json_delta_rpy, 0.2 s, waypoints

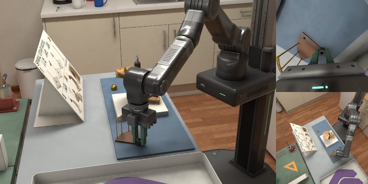R 723 197 888, 0 0 -100, -35 94 0, 22. Base. Camera 1287 1057 1572, -49 -75 -44, -83 56 -3

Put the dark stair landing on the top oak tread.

{"arm": {"position": {"x": -0.8, "y": -1.2, "z": 27.9}, "rotation": {"roll": -0.1, "pitch": 0.1, "yaw": 2.0}, "grip": 0.00}, "base": {"forward": -0.1, "left": -0.2, "turn_left": 0.0}}
